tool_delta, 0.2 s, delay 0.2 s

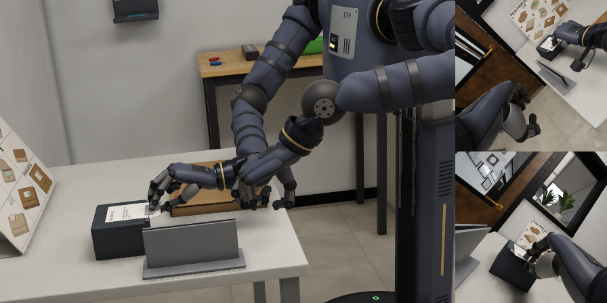R -193 535 1190, -75 66 -7, -65 -76 -6, 2, tips 15 38 125, 24 55 126, 6 55 126, -10 40 66, -21 39 59. L 25 463 968, -1 100 0, 99 1 -12, 13, tips 17 -27 106, 17 -67 107, 6 -43 74, -10 -40 66, -22 -39 59. Camera 616, -3 34 94, 100 9 0

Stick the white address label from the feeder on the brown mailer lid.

R500499501500500500498t503526487i496484493m499487492r500500497l501500497 L500500500500500500499t500500500i500500501m500500500r500500500l500500500
